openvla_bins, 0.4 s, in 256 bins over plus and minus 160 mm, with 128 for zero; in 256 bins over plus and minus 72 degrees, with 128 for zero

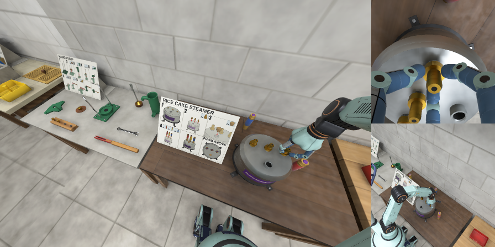R 455 121 554, -1 59 81, -43 73 -54, 24, tips 0 -20 147, 17 10 147, -18 10 147. Base. Camera 723, 0 -59 -81

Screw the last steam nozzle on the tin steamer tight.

127 128 128 129 91 77 43 128 128 128 128 128 128 128 128 128 128 128 128
